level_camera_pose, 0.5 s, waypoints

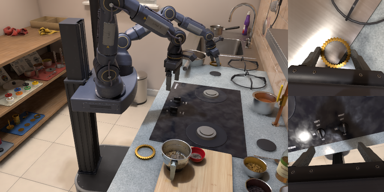R 142 510 1029, 0 100 0, -42 0 -91, 110. L 519 634 1618, 40 91 10, 23 0 -97, 77. Base. Camera 652, 0 49 87, 100 -1 0
R535627507500600500458500409110 L630659655540591510523500403077 B500500500

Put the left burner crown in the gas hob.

R537628505500600501458501409089 L630656655540591510523500403060
